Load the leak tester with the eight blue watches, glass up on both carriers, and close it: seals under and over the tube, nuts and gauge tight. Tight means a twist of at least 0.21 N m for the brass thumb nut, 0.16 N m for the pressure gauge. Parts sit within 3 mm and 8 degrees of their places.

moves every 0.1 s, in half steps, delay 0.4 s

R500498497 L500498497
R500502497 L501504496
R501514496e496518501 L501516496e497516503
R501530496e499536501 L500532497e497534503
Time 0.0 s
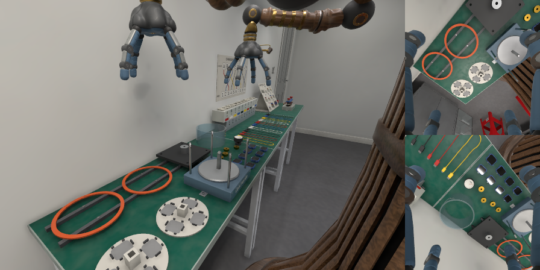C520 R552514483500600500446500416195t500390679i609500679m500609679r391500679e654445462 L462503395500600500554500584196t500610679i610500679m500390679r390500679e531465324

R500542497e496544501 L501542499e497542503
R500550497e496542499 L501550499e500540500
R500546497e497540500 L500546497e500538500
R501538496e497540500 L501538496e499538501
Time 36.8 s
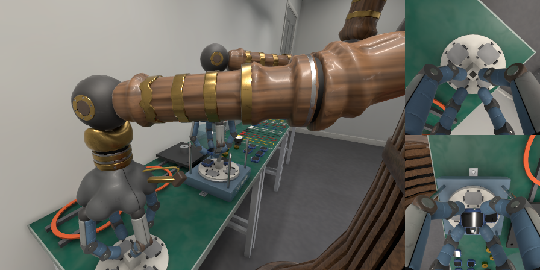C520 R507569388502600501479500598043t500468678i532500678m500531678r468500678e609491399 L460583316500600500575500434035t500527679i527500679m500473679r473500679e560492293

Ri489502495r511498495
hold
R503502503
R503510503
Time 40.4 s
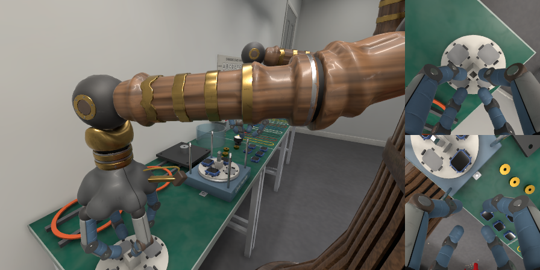C520 R546561424500600499568501574053t500463678i537500679m500536679r464500678e649488402 L460583316500600500575500434035t500527679i527500679m500473679r473500679e560492293

R514558511503522500500
R506534503501510501500
R504514499
hold
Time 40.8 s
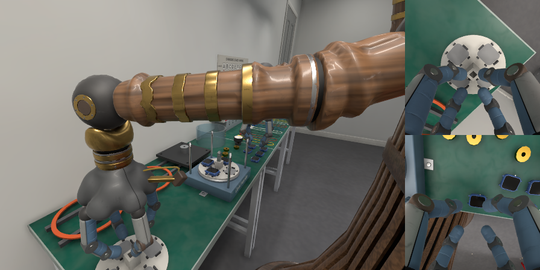C520 R560578437500600499595500530053t500463678i537501679m500536679r464500678e653487398 L460583316500600500575500434035t500527679i527500679m500473679r473500679e560492293

hold
hold
R500514500
R499530499501500499500
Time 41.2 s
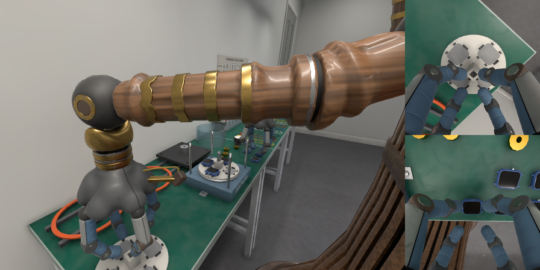C520 R560585438500600499597500522053t500463678i537500679m500536679r464500678e653487397 L460583316500600500575500434035t500527679i527500679m500473679r473500679e560492293

R500538497
R501540499
R501532499
R501518499t500502500i497500499m500497500r502500500
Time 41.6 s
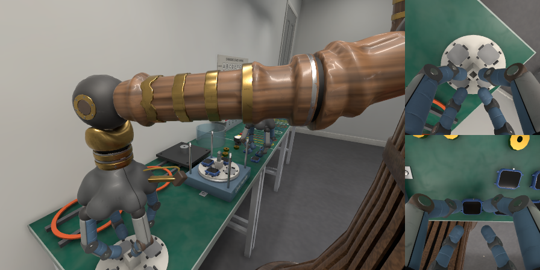C520 R561588438500600500597500523053t500463678i537500679m500536679r464500678e651488397 L460583316500600500575500434035t500527679i527500679m500473679r473500679e560492293

R503512500t500507500i491500499m500492500r508500500
R503510500t500511501i488500500m500489500r511500501
Rt500501500i499500499m500497499r502501499
Rt500502498i496499497m499493497r506501497
